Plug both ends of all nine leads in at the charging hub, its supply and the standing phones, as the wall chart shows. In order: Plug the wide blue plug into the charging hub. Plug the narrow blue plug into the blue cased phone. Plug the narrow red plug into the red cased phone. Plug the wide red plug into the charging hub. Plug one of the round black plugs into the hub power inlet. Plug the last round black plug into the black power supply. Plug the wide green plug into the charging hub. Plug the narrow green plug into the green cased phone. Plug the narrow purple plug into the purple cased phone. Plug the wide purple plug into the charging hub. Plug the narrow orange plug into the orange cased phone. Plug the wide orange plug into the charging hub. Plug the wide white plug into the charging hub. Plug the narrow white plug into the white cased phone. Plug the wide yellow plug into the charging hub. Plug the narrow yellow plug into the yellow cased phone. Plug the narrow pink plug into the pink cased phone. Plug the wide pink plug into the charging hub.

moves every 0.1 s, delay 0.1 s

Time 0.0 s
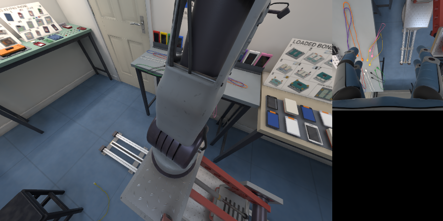C553 R577557374500600500451500413126t518426647i518574647m482574647r482426647e523468301 E439553

hold
B503500500
B512500500
B526500500
B539501500
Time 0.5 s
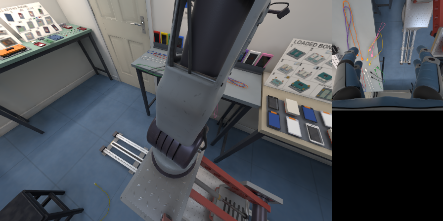C553 R576557374500600500451500413126t518426647i518574647m482574647r482426647e523468301 E439553

B550501500
B558501500
B565501500
B568501500
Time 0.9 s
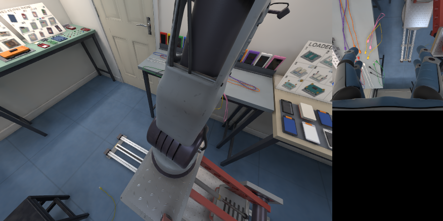C553 R576557374500600500451500413126t518426647i518574647m482574647r482426647e523468301 E439553

B569500499
B567501499
B562501500
B555501500
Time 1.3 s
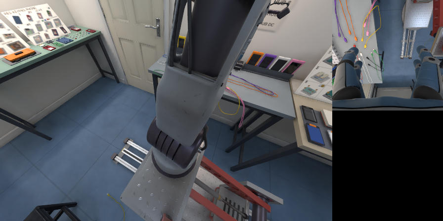C553 R577557374500600500451500413126t518426647i518574647m482574647r482426647e526468300 E439553

B545501500
B534501500
B521500500
B509500499
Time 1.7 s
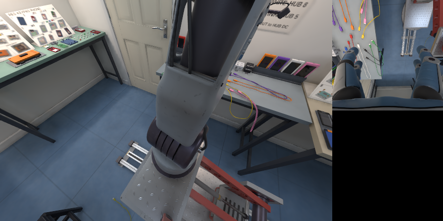C553 R577557374500600500451500413126t518426647i518574647m482574647r482426647e524468301 E439553

B501500496
B499500490
B500500482
B501500474
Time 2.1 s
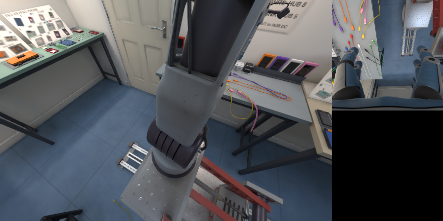C553 R576557374500600500451500413126t518426647i518574647m482574647r482426647e522468301 E439553

B501500467
B500500460
B500500453
B500500447
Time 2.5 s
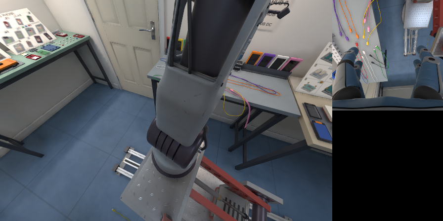C553 R577557374500600500451500413126t518426647i518574647m482574647r482426647e522468300 E439553

B500500441
B500500435
B500500430
B500500425
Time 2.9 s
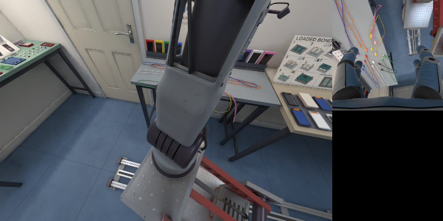C553 R577557374500600500451500413126t518426647i518574647m482574647r482426647e521468300 E439553

B500500421
B500500418
B500500415
B500500413
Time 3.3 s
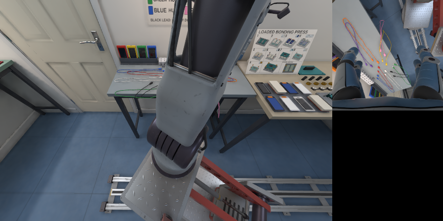C553 R577557374500600500451500413126t518426647i518574647m482574647r482426647e521468300 E439553

B500500411
B500500410
B500500409
B500500409
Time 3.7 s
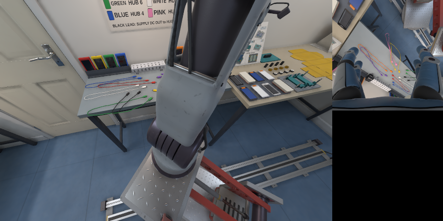C553 R577557374500600500451500413126t518426647i518574647m482574647r482426647e521468300 E439553

B500500410
B500500411
B500500413
B500500416
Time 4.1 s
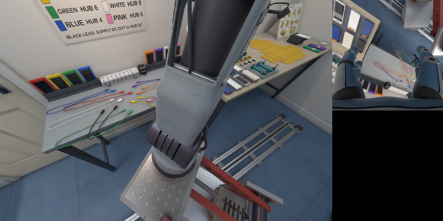C553 R577557374500600500451500413126t518426647i518574647m482574647r482426647e521468300 E439553

B500500420
B500500424
B500500428
B500500432
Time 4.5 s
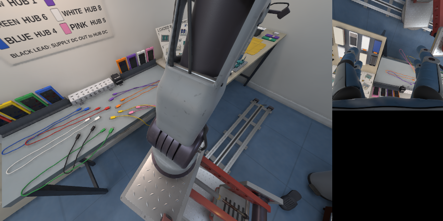C553 R577557374500600500451500413126t518426647i518574647m482574647r482426647e521468300 E439553

B500500438
B500500444
B500500450
B500500456
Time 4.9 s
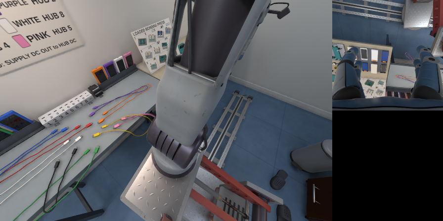C553 R577557374500600500451500413126t518426647i518574647m482574647r482426647e522468300 E439553

B500500464
B500500471
B500500478
B500500485
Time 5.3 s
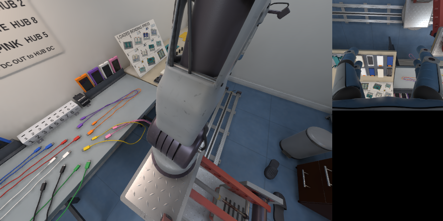C553 R577557374500600500451500413126t518426647i518574647m482574647r482426647e522468301 E439553

hold
hold
hold
E504499
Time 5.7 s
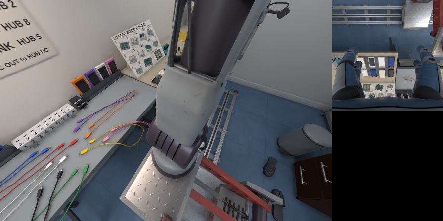C553 R577557374500600500451500413126t518426647i518574647m482574647r482426647e523468301 E439553

E522496
E551492
E586486
E618481
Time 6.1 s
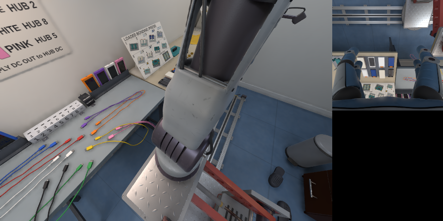C552 R591557365500600500442500418126t518426647i518574647m482574647r482426647e530469298 E445552

E642478
E655476
E656476
E644477
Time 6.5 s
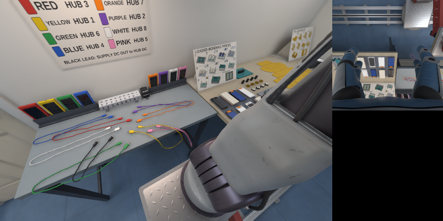C547 R649559294500600500407500462126t518426647i518574647m482574647r482426647e562470271 E478547

E621480
E588486
hold
hold
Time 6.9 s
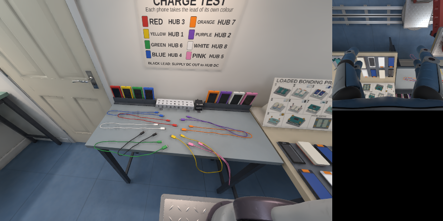C543 R662560215500600500401500510126t518426647i518574647m482574647r482426647e574472236 E506543

hold
hold
hold
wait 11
R500498501499493499500t500502500i500498500m500498500r500502500
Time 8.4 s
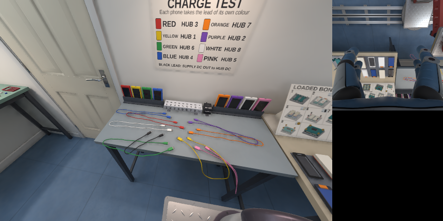C542 R661560207500600500401500515126t518426647i518574647m482574647r482426647e574472232 E509542

R499496504499485497500t500506500i500494500m500494500r500506500
R495496512498476496500t500509500i500491500m500491500r500509500
R491497520497470496500t500510500i500490500m500490500r500510500
R485501529497467497500t500510500i500490500m500490500r500510500
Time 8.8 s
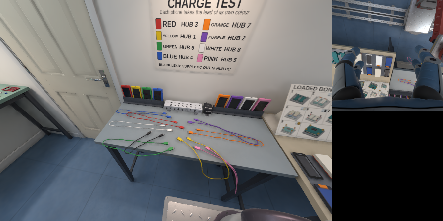C542 R660559209503600499400503497120t518432647i518568647m482568647r482432647e571471234 E509542

R480504535497467498500t500507500i500489500m500489500r500511500
R475508541498466499500t500506500i500489500m500489500r500511500
R473510544498466499500t500505500i500489500m500489500r500511500
R471512547498466500500t500506500i500489500m500489500r500511500
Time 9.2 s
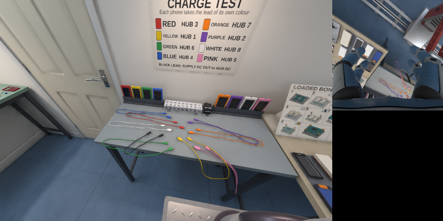C542 R653561222507600497413505452097t518442647i518555647m482555647r482445647e559470238 E509542

R469512548498466501500t500507500i500489496m500489496r500511496
R468513549499466501500t500508499i500489491m500489491r500511491
R467514549499467501500t500508499i500489487m500489487r500511487
R467515549499467502500t500509496i500490487m500490487r500510487
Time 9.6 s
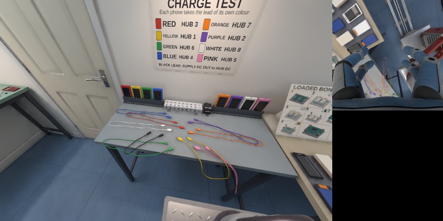C542 R640566242508600497445503416074t518450647i518541644m482541644r482459644e548469239 E509542

R467515549499466502500t500509492i500496493m500496493r500504493
R467515548499466502500t500509490i500497496m500497496r500503496
R466514547499466502500t500509487
R466515546499466503500t500503495
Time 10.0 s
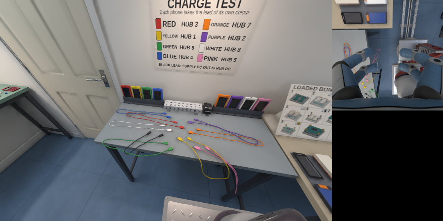C542 R627572261508600498489499401054t518462639i518532632m482532632r482468632e541470236 E509542

R466515545499466503500t500502496
R466515545499466503500t500502498
R466515545499467503500t500502501i500496499m500496499r500504499
R465515544499467503500t500506500i500490496m500490496r500510496
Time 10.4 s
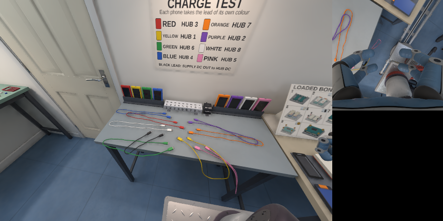C542 R613578279505600498537496407048t518467632i518531631m482531631r482469631e542470234 E509542

R464516544498466503500t500501500i500499500m500499500r500501500
R462516544498466503500t500500498i500503501m500503501r500497501
R461516544498466503500
R460516544498467503500
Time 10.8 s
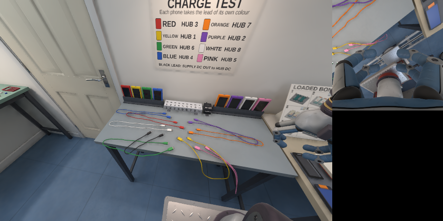C542 R599584296503600496576495435042t518470632i518527630m482527630r482473630e548469237 E509542

R459517544498467503500
R457518545498466503500
R456518545498466503500
R455519546498467502500
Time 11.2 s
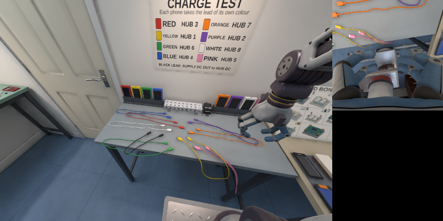C542 R582591313503600493597496477046t518469631i518531631m482530631r482469631e554470249 E509542

R453520545499468502500
R452520545500468502500
R453520545500469502500
R453520544501470502500
